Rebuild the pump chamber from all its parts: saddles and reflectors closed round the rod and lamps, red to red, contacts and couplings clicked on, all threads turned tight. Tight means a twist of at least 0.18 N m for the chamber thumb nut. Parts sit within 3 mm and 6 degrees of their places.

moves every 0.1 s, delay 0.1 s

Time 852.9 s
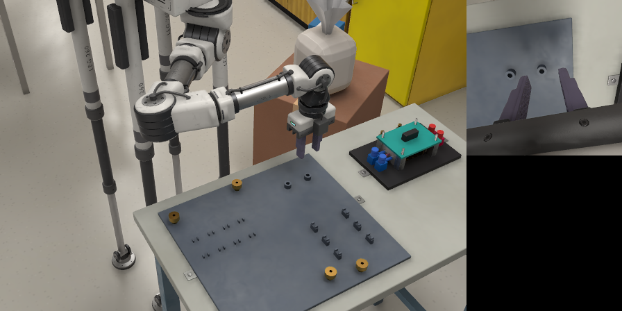C542 R539742518500600501581500558038e449694497

R446505474500497500500e440510529
R445506475e442509534
R444506481500498500500
R445506488500497501500
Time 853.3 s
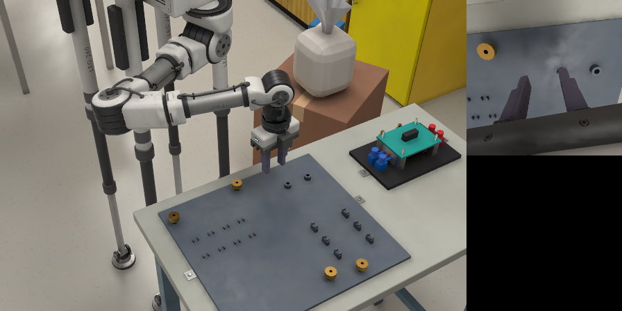C542 R517745508501600501579499561038e425699511

R456510496
R471516502500498500500
R486513503
R495506502
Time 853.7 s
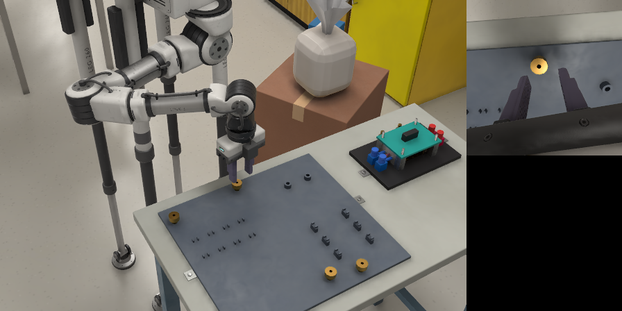C542 R501749507501600501577499564038e413704523

hold
hold
R500507499e500498501
R500513499499500501500e499500501
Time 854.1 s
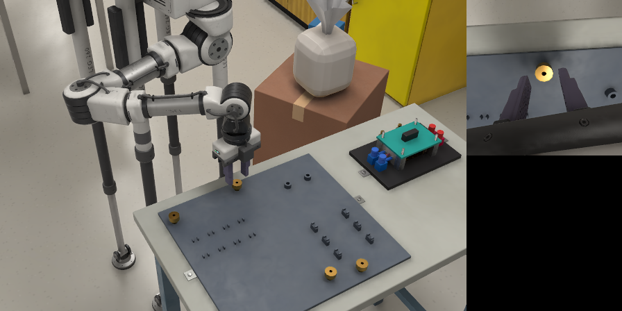C542 R501750507501600501577499564038e412704523

R500516500e500504501
R500514501
R500508500
R500503500
